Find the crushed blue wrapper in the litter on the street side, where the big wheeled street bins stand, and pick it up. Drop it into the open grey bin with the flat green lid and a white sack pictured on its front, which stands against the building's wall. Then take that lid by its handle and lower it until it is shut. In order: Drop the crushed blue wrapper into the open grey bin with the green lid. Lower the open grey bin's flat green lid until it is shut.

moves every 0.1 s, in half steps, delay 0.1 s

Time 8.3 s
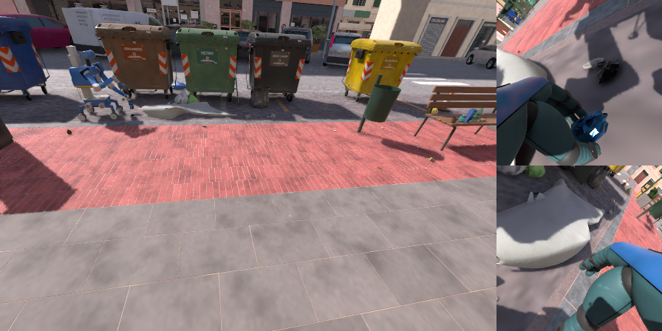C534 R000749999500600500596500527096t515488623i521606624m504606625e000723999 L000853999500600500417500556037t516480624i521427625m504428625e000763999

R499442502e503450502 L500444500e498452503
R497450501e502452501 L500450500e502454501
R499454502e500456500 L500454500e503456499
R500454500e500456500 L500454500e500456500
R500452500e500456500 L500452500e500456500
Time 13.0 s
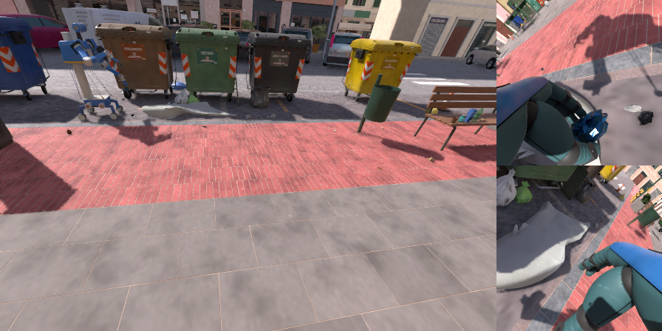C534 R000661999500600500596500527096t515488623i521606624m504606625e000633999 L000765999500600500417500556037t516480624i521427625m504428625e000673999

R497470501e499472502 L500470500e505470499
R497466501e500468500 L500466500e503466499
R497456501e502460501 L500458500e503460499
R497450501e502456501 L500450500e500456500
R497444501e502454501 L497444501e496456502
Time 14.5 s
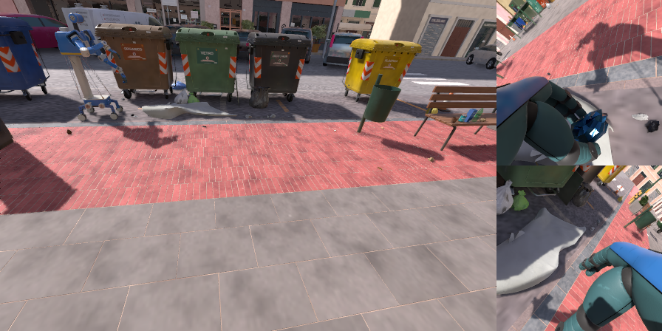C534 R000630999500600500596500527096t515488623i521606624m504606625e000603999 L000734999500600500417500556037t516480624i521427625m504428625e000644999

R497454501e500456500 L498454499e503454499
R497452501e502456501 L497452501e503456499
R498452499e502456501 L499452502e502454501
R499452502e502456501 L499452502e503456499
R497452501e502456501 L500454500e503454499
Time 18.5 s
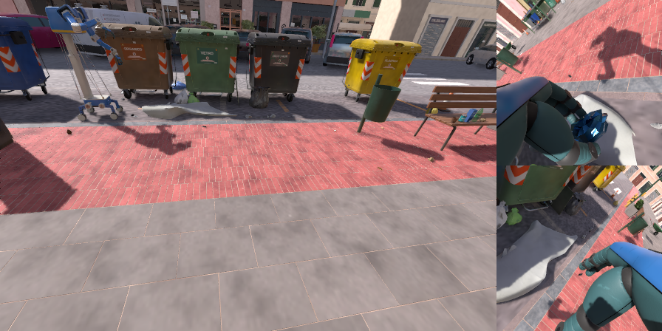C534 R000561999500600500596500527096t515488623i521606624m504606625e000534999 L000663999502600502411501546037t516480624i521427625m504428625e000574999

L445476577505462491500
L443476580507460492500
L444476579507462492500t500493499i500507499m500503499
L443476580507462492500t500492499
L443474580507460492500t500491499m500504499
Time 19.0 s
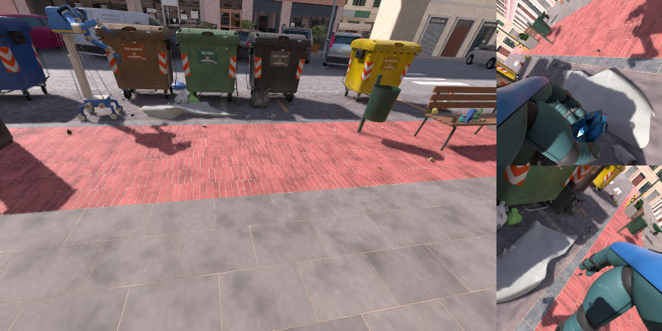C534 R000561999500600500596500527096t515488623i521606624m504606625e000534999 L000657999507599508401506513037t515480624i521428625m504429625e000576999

L443476580507460492500t501490499i500508499m500505499
L443476578505460491500e448502442
L444476576505462491500
L441476572507460492500e461498447
L440476571507460492500e463494460
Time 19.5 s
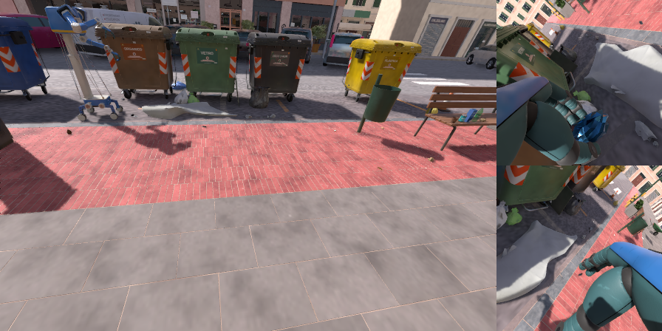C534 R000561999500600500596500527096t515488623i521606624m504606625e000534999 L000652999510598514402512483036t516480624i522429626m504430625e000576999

L438476566507460492500t500491499m500503499e465492468
L437476563507460492500t500492499i499506498m500502499e467492469
L435476559507460492500t500493499m500501500e472494465
L433476558507462492500t501494499e475494464
L431476554507462492500t501495499i500504499m500500501e477492463
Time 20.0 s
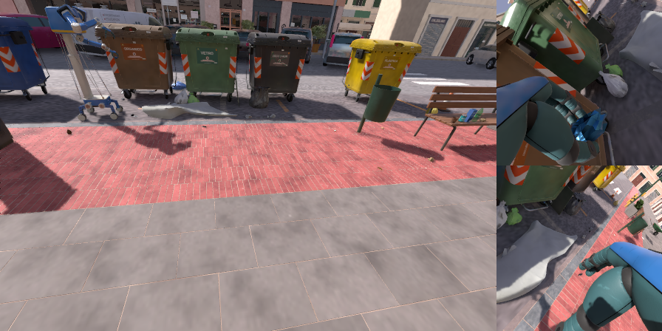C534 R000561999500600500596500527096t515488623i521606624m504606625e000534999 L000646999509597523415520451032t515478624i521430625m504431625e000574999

L431474550507460492500e482492464
L429476546504460493500i500505499m500501499e485492463
L428476543504460493500e485494466
L426476542507460492500e486492469
L424476539507460492500e484490472
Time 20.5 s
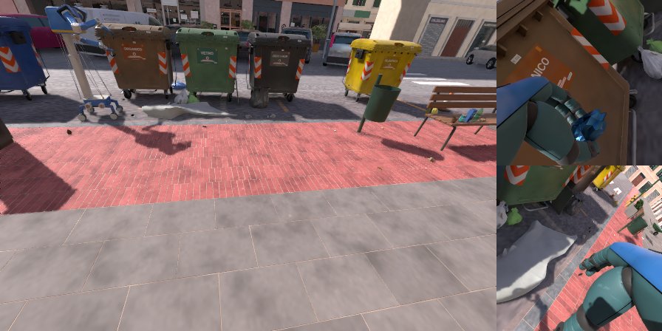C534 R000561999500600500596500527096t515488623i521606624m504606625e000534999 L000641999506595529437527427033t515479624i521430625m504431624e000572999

L421476535507460492500e482490475
L421476532506460494500e482488480
L420476529507460492500e480488486
L421476528507462492500e476484493
L419478527507462492500e472484500
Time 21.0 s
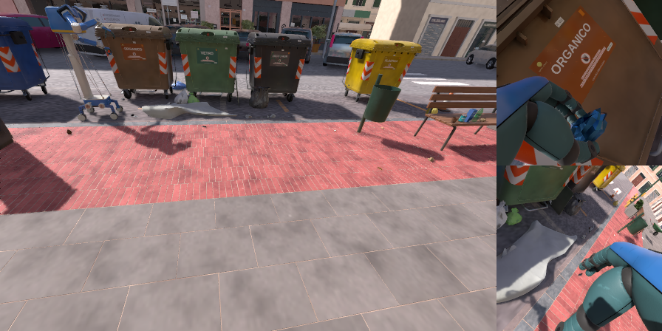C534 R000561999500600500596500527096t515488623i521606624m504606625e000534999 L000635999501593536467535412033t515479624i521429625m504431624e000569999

L419476527504460493500e473484507
L418476526504460493500e470482512
L418476528507460492500e467480520
L418478526507460492500e469478526
L425478525506464494500e470478531
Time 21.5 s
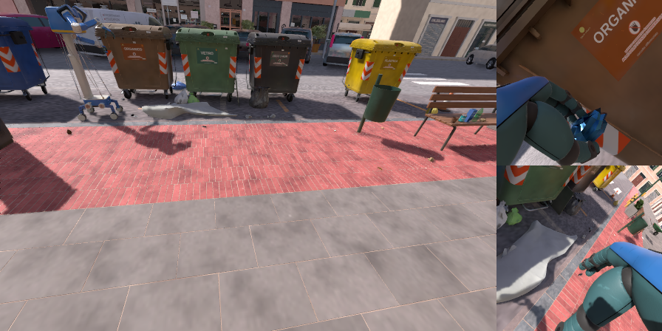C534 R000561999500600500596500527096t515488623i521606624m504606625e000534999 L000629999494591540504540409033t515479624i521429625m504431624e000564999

L434480521503468495500e472478532
L447484520503474495500e482486522
L457488514502480497500e492496505
L473492507501488498500e499500497
hold
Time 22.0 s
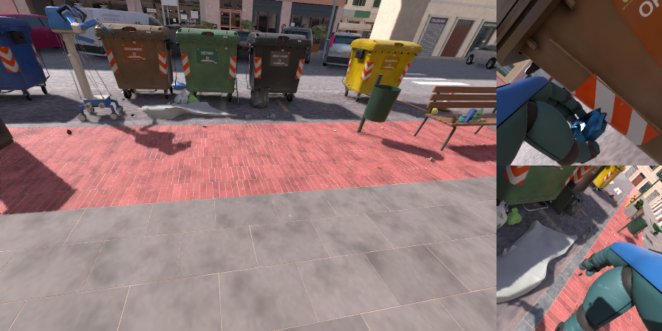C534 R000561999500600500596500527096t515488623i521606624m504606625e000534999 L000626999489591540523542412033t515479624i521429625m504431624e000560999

L498496499502498501500
hold
hold
hold
B500497502
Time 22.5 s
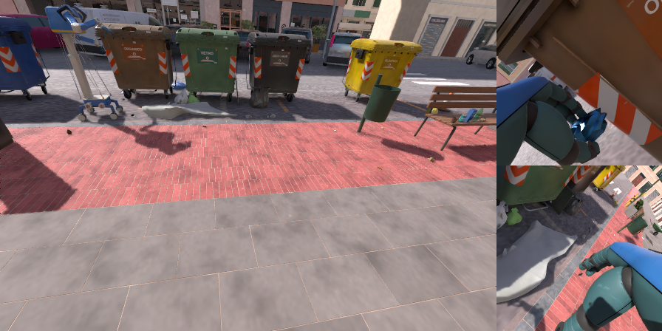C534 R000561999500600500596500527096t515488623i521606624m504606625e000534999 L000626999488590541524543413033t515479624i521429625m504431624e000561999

B501490510
B502479522
B502467534
B503456544
B505447553
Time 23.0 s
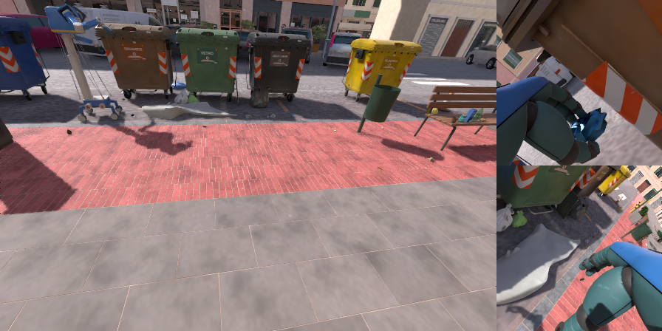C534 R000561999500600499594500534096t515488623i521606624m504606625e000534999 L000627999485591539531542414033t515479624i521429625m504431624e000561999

B506440561
B507436567
B507432572
B508431572
B508431572
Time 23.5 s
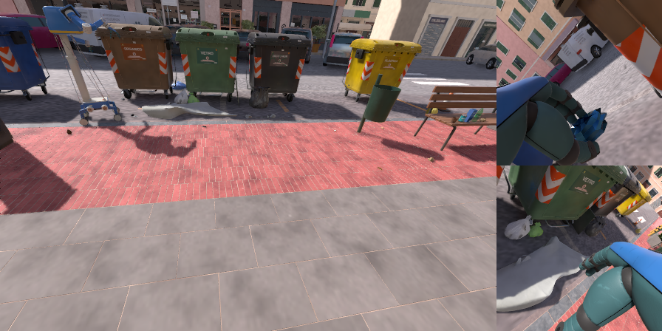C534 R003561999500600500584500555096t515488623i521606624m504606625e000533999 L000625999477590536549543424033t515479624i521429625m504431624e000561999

B508434569
B507439564
B506445558
B504452550
B503461540
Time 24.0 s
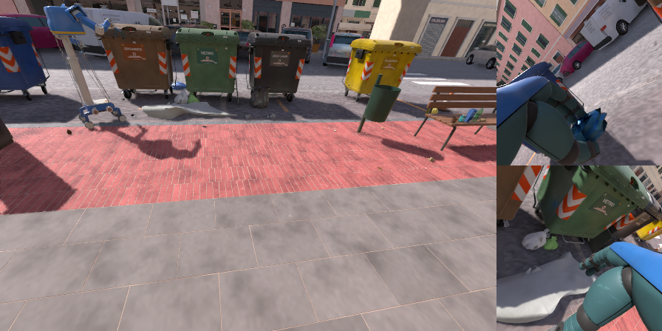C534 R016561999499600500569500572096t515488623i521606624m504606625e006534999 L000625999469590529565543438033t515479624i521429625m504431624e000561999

B502472529
B501484517
hold
B500497501
B500495500
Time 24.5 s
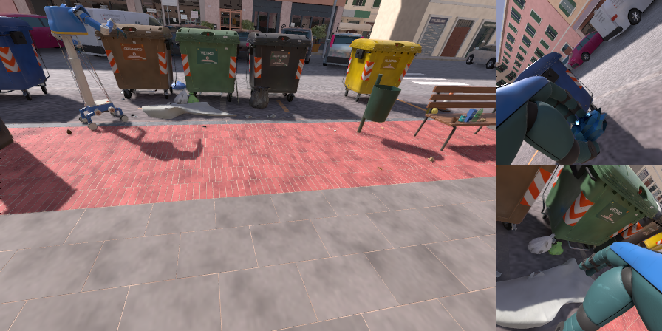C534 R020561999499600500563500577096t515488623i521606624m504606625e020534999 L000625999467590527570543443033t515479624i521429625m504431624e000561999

B500490501
B500486501
B500482501
B499479502
B499475502
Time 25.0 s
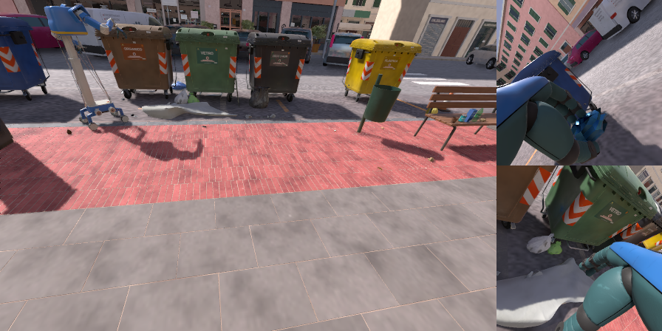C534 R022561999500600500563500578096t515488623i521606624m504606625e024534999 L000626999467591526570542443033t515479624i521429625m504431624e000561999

B500472503
B500469503
B499466504
B499463504
B500460504
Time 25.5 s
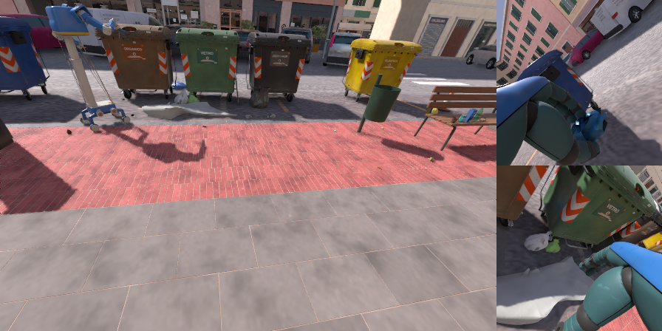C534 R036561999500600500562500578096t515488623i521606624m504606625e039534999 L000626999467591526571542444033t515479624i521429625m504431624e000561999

B500456504
B499452504
B499449505
B499447505
B499445505
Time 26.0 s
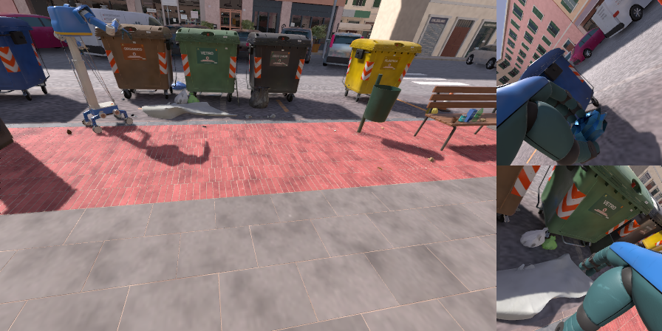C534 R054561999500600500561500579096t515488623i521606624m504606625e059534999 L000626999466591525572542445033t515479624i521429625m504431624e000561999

B499442506
B500439506
Lt502494499i500506499 B500436506
B499435506
B499433507
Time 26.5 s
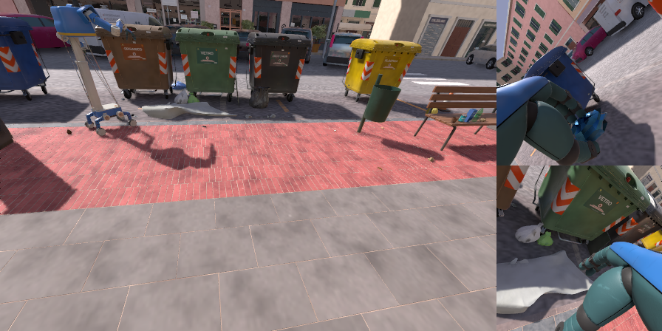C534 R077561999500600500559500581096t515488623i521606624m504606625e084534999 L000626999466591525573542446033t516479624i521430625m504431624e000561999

B499431507
L500496496 B500429507
B499426507
B499425507
B499425507
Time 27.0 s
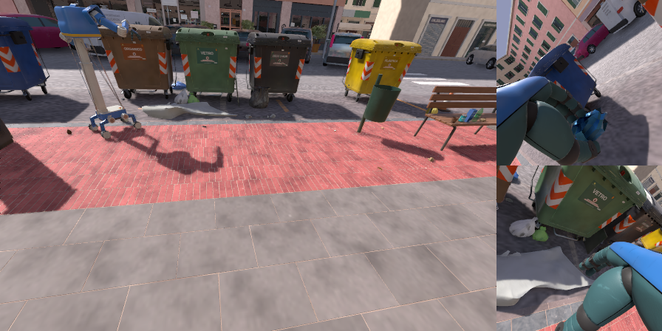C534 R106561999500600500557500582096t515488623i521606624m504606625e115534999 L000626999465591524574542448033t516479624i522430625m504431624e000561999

B500423508
B499423508
B499421508
Lt500494499 B499421508
B499419508
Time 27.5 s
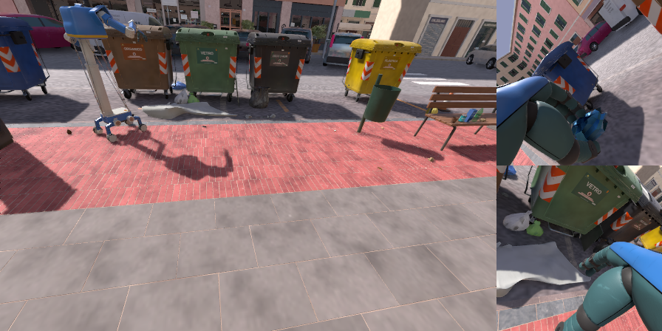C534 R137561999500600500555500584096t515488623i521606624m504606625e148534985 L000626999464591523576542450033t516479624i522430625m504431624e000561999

B499419508
B499419508
B500420508
B499420507
B499420507
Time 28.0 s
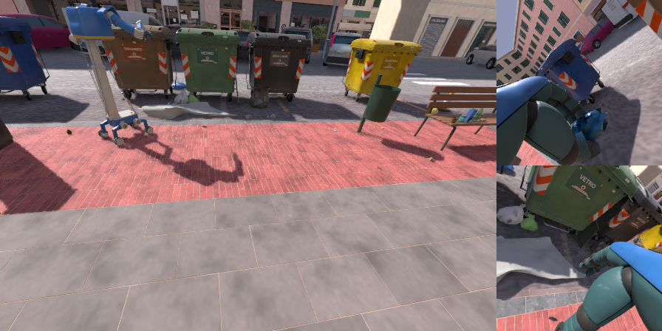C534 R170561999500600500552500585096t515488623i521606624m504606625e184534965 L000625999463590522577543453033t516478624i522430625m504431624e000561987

B499420508
B500421508
B499422508
B499423508
B499424507
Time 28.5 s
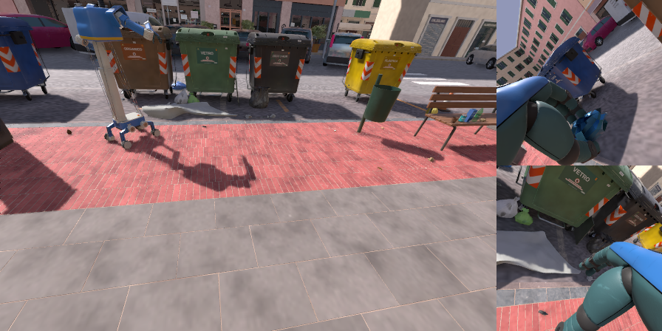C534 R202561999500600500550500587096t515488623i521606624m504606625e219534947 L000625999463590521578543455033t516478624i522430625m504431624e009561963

B499425507
B499428507
B499430507
B500430507
B500432507
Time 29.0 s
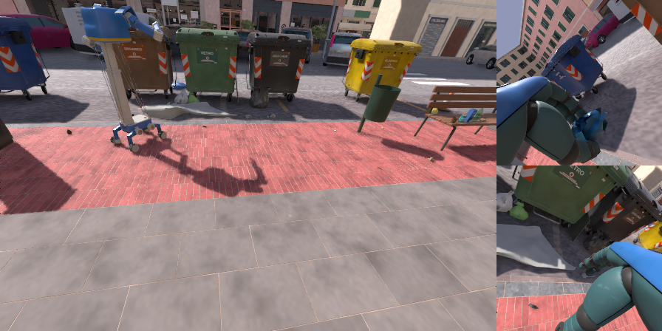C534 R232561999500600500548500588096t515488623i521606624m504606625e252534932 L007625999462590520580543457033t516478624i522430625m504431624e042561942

B499435506
B499438506
B499440506
B500442506
B499444505
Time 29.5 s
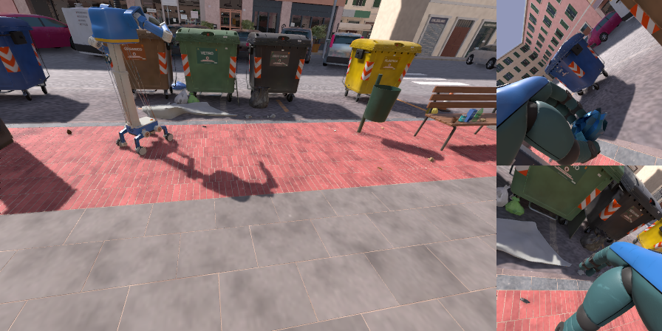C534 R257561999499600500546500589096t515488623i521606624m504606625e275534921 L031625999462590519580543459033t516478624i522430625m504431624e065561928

B499447505
B499450505
B500452505
B500455504
B499459504
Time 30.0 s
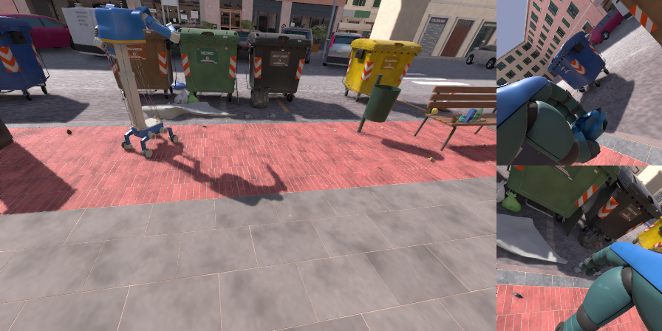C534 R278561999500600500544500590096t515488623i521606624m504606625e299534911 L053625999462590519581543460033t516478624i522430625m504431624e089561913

B499463504
B499466504
B500469503
B500472502
B500476502
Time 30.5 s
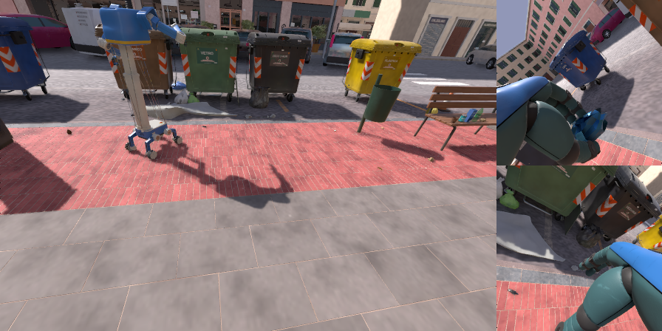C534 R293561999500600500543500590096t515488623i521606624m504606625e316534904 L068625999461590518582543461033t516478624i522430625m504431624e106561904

B499479502
B500483502
B500487501
B500491501
B500494501
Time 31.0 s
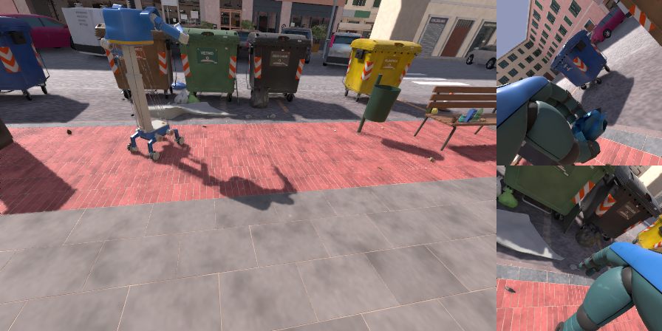C534 R302561995499600500543500590096t515488623i521606624m504606625e325534901 L076625994461590518582543461033t516478624i522430625m504431624e115561899

B500497500
B499497500
B497495501
B495491503
Lt499494499i499506499m500501500 B493487504
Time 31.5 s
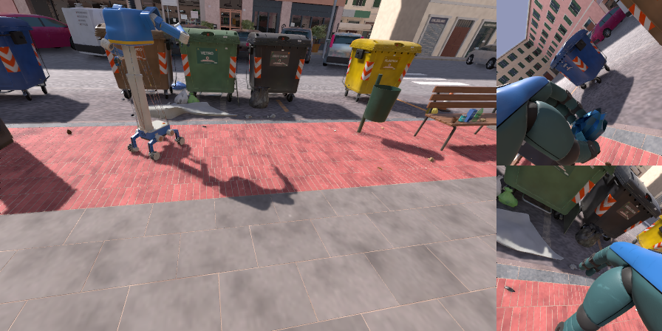C534 R302561995500600500542500591096t515488623i521606624m504606625e327534899 L077626993461591517582542462033t516478624i522430625m504431624e117561897

B491482505
B489478506
B487474507
B485471508
B484468509
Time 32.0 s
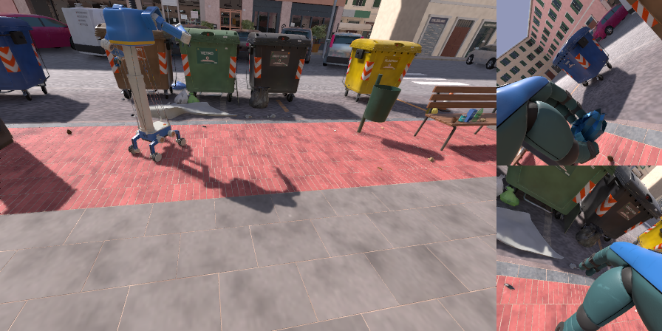C534 R307561988500600500540500591096t515488623i521606624m504606625e334534893 L082626981461591517583542463033t515478624i521430625m504431625e124561887

B482465510
B480461511
B478457512
B477453513
Lt502494499 B476451514
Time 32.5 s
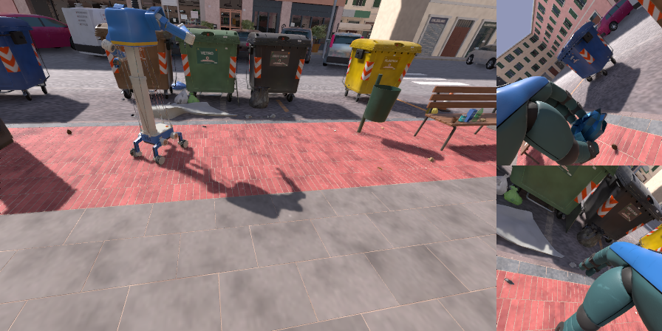C534 R317561975500600500537500593096t515488623i521606624m504606625e348534881 L093626959461591515584542467033t515478624i521430625m504431625e138561867

B474447515
B473446515
B472443515
B471441516
B470438517
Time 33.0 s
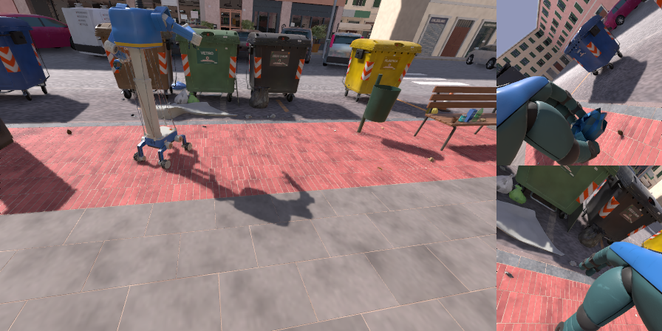C534 R334561957500600500532500595096t515488623i521606624m504606625e368534866 L110626929460591513586542471033t516478624i521430625m504431625e159561841

B468436518
B468435518
B467433519
B466432519
B465431519
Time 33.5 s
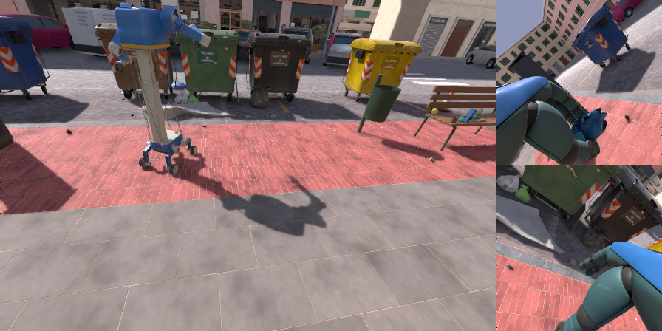C534 R353561937500600500525500597096t515488623i521606624m504606625e393534849 L132626894459591510588542477033t516478624i521430625m504431625e187561810

B466431519
B466429520
B465428520
B465429519
B465429519
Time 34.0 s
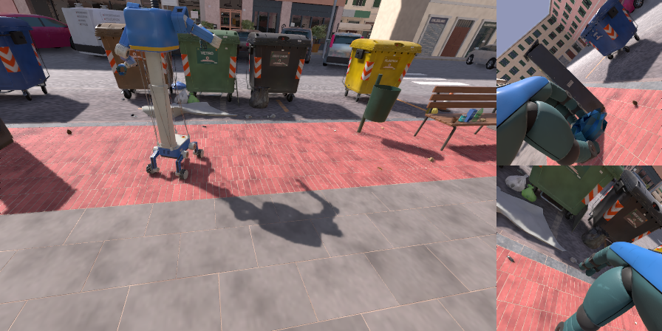C534 R376561916500600500519500598096t515488623i521606624m504606625e422534832 L158626858458591507589542483033t516478624i521430625m504431625e219561778

B465428520
B465429520
B466431519
B466431519
B466432519
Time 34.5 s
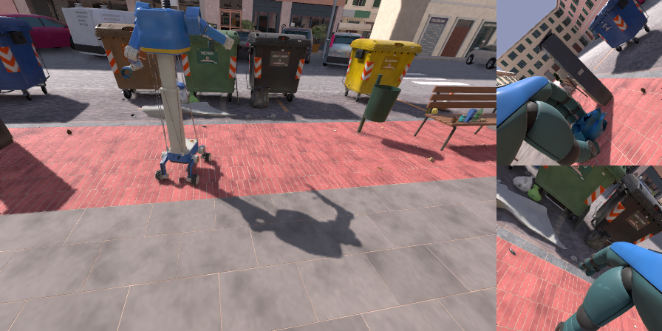C534 R401561897500600500512500599096t515488623i521606624m504606625e452534816 L188625824458590505590543490033t516478624i521430625m504431625e253561749

B467434518
B469437518
B470438517
B470439517
B471441516
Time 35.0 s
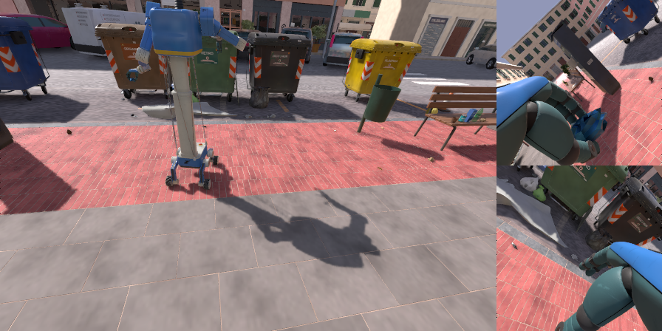C534 R425561882500600500505500600096t515488623i521606624m504606625e481534804 L217625795457590502590543495033t516478624i521430625m504431625e287561724

B472445515
B474448515
B475450514
B477453513
Lt500494499 B478456512
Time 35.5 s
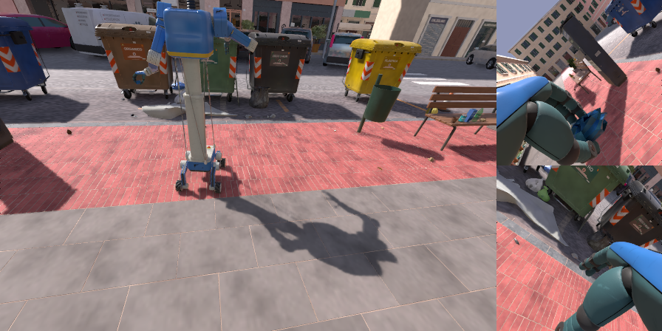C534 R447561869500600500499500600096t515488623i521606624m504606625e511534794 L245625770457590499590543501033t516478624i521430625m504431625e322561701

B480460511
R496498500 B481463510
B483466510
B484469509
B486473507
